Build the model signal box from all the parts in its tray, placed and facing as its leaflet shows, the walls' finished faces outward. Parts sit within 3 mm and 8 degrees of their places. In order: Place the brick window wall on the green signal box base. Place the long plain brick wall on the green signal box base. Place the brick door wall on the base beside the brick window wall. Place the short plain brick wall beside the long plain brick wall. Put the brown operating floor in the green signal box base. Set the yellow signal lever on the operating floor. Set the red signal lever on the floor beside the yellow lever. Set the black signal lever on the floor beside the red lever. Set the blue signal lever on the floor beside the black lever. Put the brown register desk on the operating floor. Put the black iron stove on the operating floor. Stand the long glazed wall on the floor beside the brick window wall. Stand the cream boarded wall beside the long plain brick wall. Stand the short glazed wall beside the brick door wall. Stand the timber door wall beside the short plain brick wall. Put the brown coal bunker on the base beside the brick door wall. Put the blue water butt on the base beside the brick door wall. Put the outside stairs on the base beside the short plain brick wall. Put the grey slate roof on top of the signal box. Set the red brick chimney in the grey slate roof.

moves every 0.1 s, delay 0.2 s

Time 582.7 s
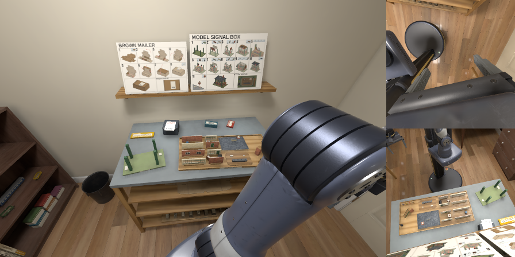C538 R618614306500600500587500550110e541534280

hold
B503499494
B512496480
B522491462
R499500503 B529488449
B531487445
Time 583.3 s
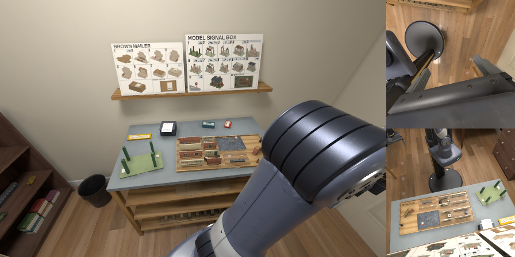C538 R618614306500600501587500550110e541534280

B529489449
B521492463
B511496480
B507498486
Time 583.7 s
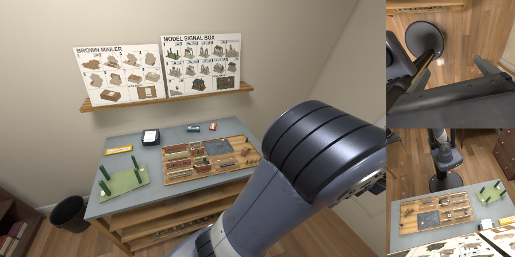C538 R618615306500600500587500550110e541534278

B514498476
B524496460
B531495448
B533494444
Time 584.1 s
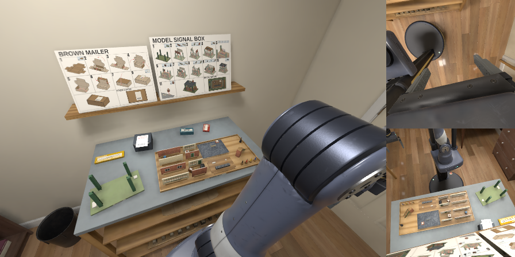C538 R618614306500600501587500550110e541534280

B528495452
B520497466
B509499484
hold
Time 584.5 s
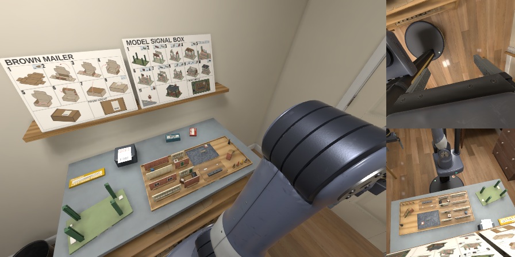C538 R618614306500600500587500550110e541534279

hold
hold
hold
hold
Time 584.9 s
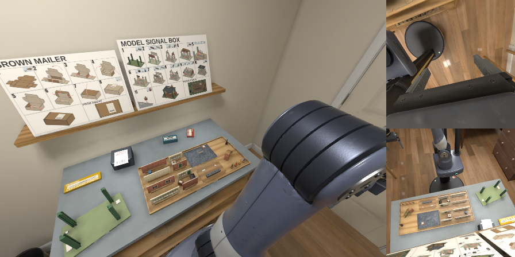C538 R618614306500600501587500550110e541534280

hold
R492502503500499500460
R484505507500497500460
R472510512500494500460
R461514516500492500460
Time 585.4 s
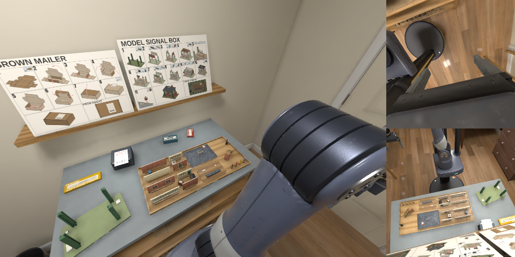C538 R617615306500600501587500550109e540534280

R453516518500490500460
R452516519500489500460
R451517519500487500460
R451517519500487500460
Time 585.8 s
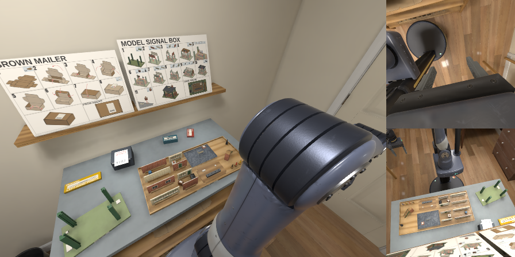C538 R602620313500600500580500559072e531533278

R450517518500486501461
R450518518500485501500
R450518518501484500500
R451517518501484500500
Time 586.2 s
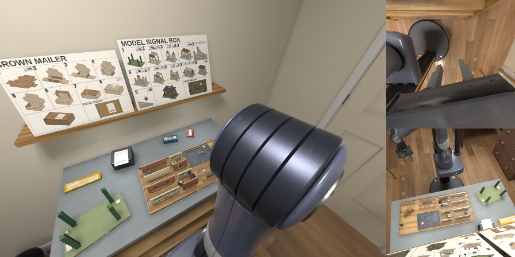C538 R581628321500600500567500574036e522532274

R451517517500484501500
R451517517500484501500
R450518517500483501500
R450517516501483501500
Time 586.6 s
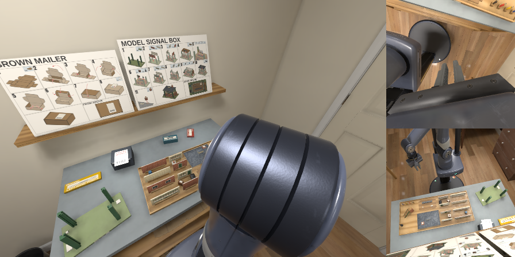C538 R560636329501600500548500588015e520532270

R450517516501483501500
R450518516500483501500
R450518516500483501500
R450517516500484501500
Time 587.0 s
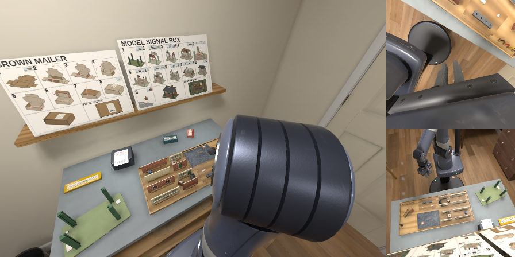C538 R538643336501600500524500597015e522532272

R450517516500484501500
R449518515500484501500
R449518515501484501500
R449517515501485501500
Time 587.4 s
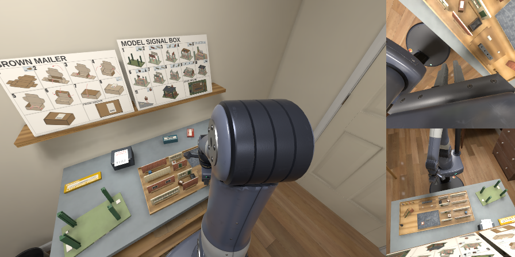C538 R517651343501600500500500600015e521533284

R448518514500485501500
R448518514500486501500
R448518514500487501500
R450517513500488501500
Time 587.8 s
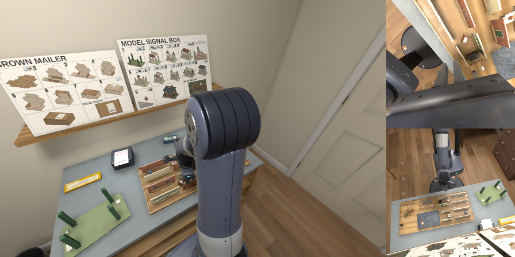C538 R495659349501600500477500597015e513536297

R450517512500489501500
R455515511500491501500
R467511508500494501500
R479507505500496501500
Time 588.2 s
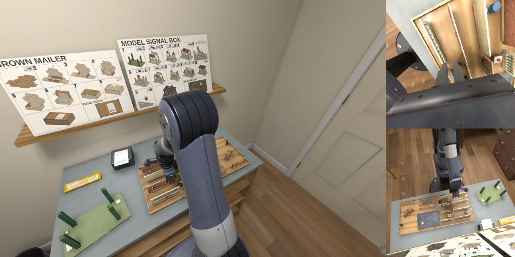C538 R473667354501600500460501591015e500542308

R491503502
R497501501
hold
hold
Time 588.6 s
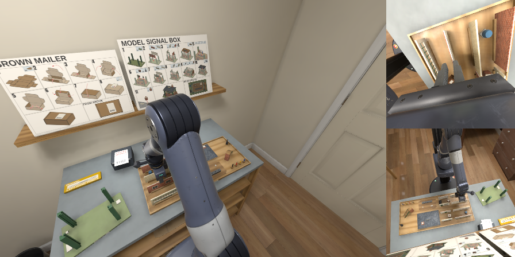C538 R462670356501600500454501589015e493546312

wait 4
R501499500
hold
hold
hold
R501503501
R500508502
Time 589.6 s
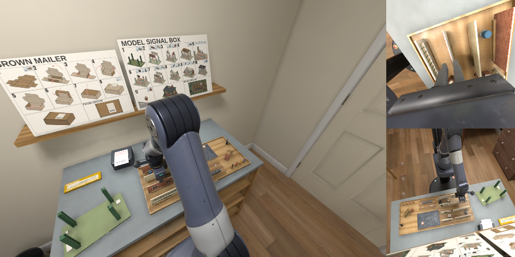C538 R462670357500600500454500589015e493546313

R500514503
R500517502
R500515501
R500510500
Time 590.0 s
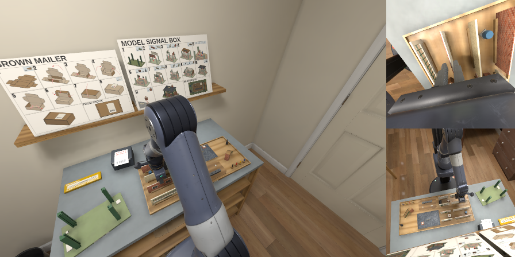C538 R462675358500600500454501589015e492548315

R501505500
hold
hold
hold
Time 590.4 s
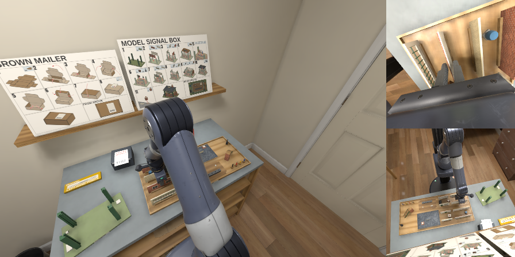C538 R462679358500600500454500589015e490551318

R500499499501500500484
hold
hold
hold
hold
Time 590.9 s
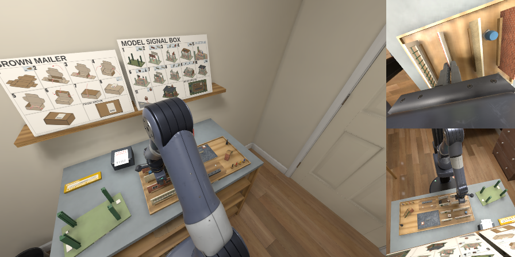C538 R462679358500600501454500589004e490551318

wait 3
R501492500
R501484500
R501474500
R500468499
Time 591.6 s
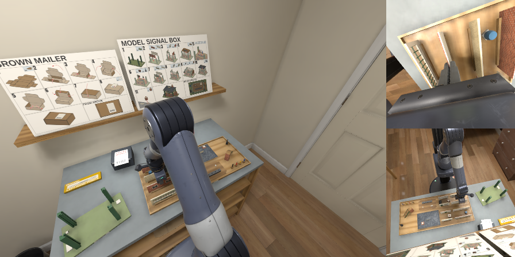C538 R462676358500600500454500589003e490550317

R496458496
R491452491
R483454483499499500500
R475461476499498500500
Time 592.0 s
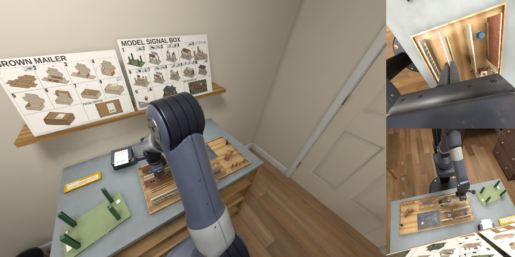C538 R460661357500600501454499589003e495544309

R468472469500496500500
R463482464500495500500
R460489462500495500500
R460493463499495501500
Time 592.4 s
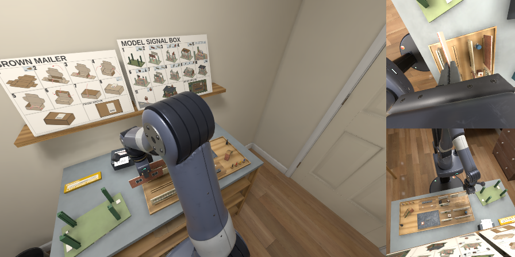C538 R448646345500600501450500587003e498539298

R460494462499494501500
R461494462499494501500
R460493462500495500500
R460494463500495500500
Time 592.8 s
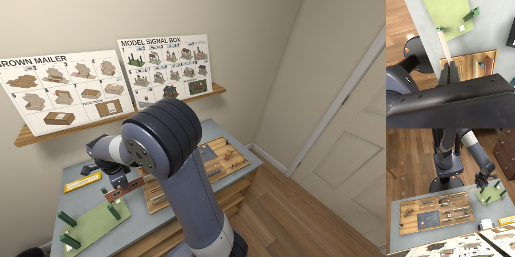C538 R431642329500600500443500582003e493539292

R460494463500495501500
R462494464499496501500
R468495469499497500500
R475499476500497500500
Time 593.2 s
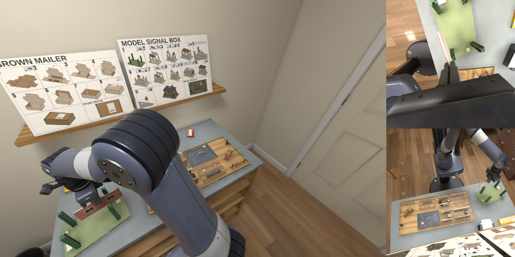C538 R413640313500600501437500578003e485541287

R486504486
R495508494
R499507499
R500503500
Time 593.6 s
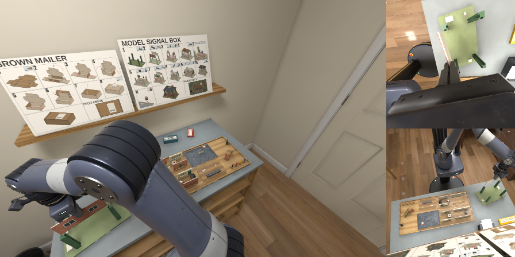C538 R404640304501600501435500576003e477545285

hold
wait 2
R500502502498500502500
R499505503497501503500
R499507503498501503500
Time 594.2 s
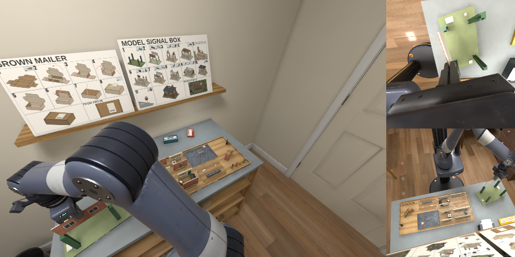C538 R403642304500600501435500576003e476545285

R499507503499500502500
R500506501
R501505500
R503503500
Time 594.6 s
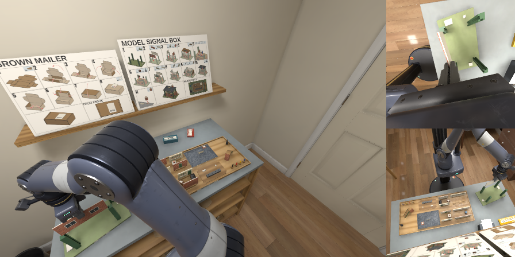C538 R402645305497600498435500576003e476546286

R503502502
R502502501501500498500
R500504499503500497500
R500507499503500497500
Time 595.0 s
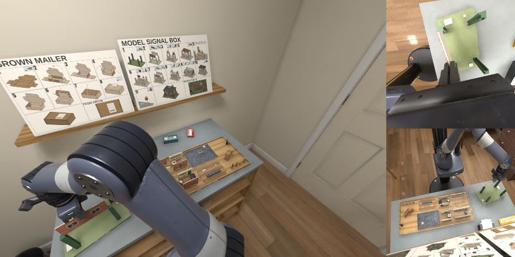C538 R403647306497600497435500576003e475546286

R500508499
R501510499
R501513499
R501520500
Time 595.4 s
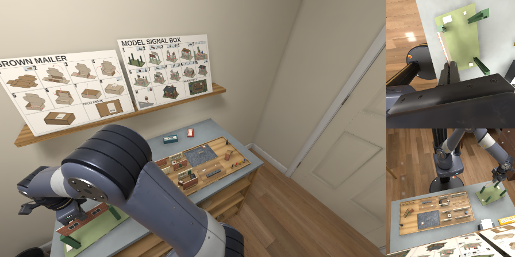C538 R402650305500600500435500576003e473548286

R501527500
R501532500
R501531500
R502531499
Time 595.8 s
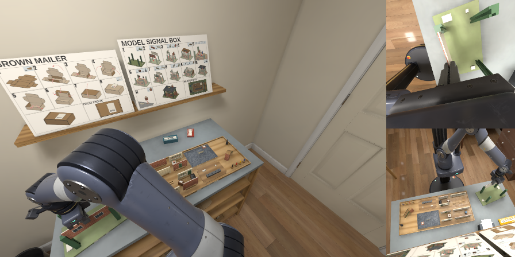C538 R402659305500600500435500576003e469551287

R502529499
R502522499
R502514499
R502507499
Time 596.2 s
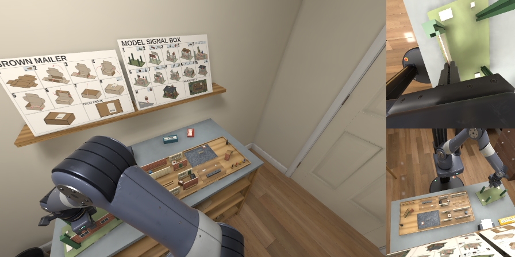C538 R402673305500600500435500576003e462556289

hold
R502500499
hold
hold
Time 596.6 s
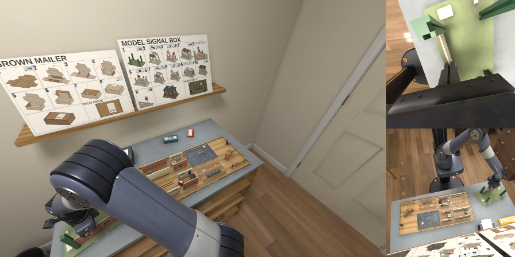C538 R402677305500600500435500576003e460558289

R501499500
hold
hold
hold
R501499500500500500510
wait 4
